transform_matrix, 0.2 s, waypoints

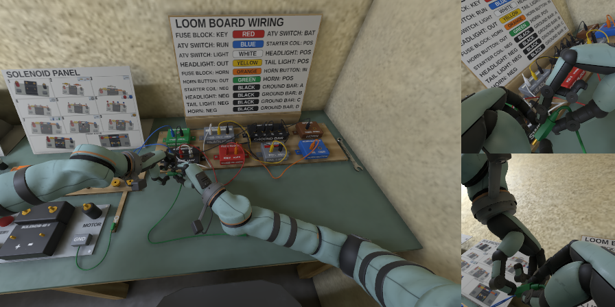R 431 117 129, 45 76 -47, 61 12 79, 1, tips 12 30 104, 14 49 106, 5 38 53. L 441 132 113, 0 -31 -95, -92 37 -12, 12, tips 15 -22 91, 15 -56 91, 6 -36 62. Base. Head -5 43. Camera 120 -6 546, 66 -6 -74, -9 -100 1
right matrix: -0.654 0.605 0.454 0.431 0.640 0.122 0.759 0.117 0.404 0.786 -0.467 0.129; gripper: 0.001; thumb: 0.012 0.030 0.104; index: 0.014 0.049 0.106; middle: 0.005 0.038 0.053
left matrix: -0.391 -0.920 -0.003 0.441 -0.874 0.372 -0.311 0.132 0.287 -0.119 -0.950 0.113; gripper: 0.012; thumb: 0.015 -0.022 0.091; index: 0.015 -0.056 0.091; middle: 0.006 -0.036 0.062
base: 0.000 0.000 0.000
head: -0.086 0.751

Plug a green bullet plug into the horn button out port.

right matrix: -0.635 0.622 0.458 0.432 0.654 0.118 0.747 0.111 0.411 0.774 -0.482 0.134; gripper: 0.000; thumb: 0.014 0.043 0.100; index: 0.016 0.034 0.100
left matrix: -0.391 -0.920 -0.003 0.443 -0.874 0.372 -0.311 0.137 0.287 -0.119 -0.950 0.117; thumb: 0.014 -0.021 0.091
